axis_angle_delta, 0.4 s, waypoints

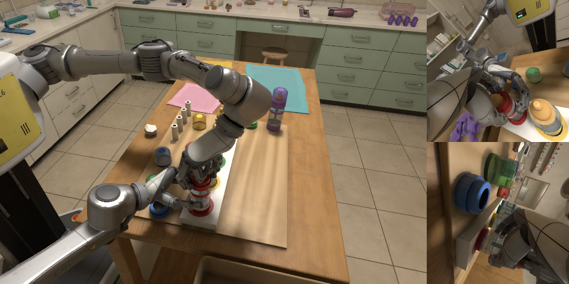R 686 59 939, 90 27 -34, -29 96 0, 47, tips 13 18 134, 25 81 136, 6 82 136, -11 81 132. L 692 60 1009, 0 0 -100, 66 75 0, 51, tips 13 -16 134, 26 -84 136, 7 -84 136, -12 -47 60. Base. Camera 858 -357 1499, -24 73 -64, 94 33 2

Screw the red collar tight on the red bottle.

right position: 0.0 0.0 0.0; rotation: -0.40 0.55 -0.73 0.4; gripper: 3.3; thumb: -0.2 2.4 -0.5; index: -0.1 -1.2 -0.2; middle: 0.0 -0.9 -0.3; ring: 0.0 -0.3 -0.1
left position: 0.0 -0.1 0.0; rotation: 0.04 -0.01 1.00 15.0; gripper: 5.9; thumb: 0.0 0.3 0.0; index: 0.0 -0.4 0.0; middle: 0.0 -0.4 0.0; ring: 0.1 0.2 0.9
base: 0.0 0.0 0.0
